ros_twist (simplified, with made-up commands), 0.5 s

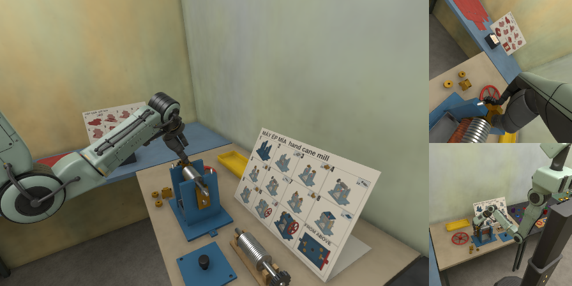R 532 189 201, 34 -4 -94, 12 99 0, 15, tips 20 33 149, 20 80 150, 8 52 89, -13 48 80. Base. Camera 261 -510 553, 47 79 -38, 83 -54 -10

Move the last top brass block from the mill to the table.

twist: {linear: {x: 0.000, y: 0.001, z: -0.001}, angular: {x: 0.00, y: 0.00, z: 0.00}}
gripper: {position: 0.004}
thumb: {thumb_x: 0.000, thumb_y: 0.017, thumb_z: 0.000}
index: {index_x: 0.003, index_y: -0.014, index_z: 0.001}
middle: {middle_x: 0.000, middle_y: 0.000, middle_z: 0.000}
ring: {ring_x: 0.000, ring_y: 0.000, ring_z: 0.000}
cmd_vel: {linear: {x: 0.000, y: 0.000}, angular: {z: 0.000}}
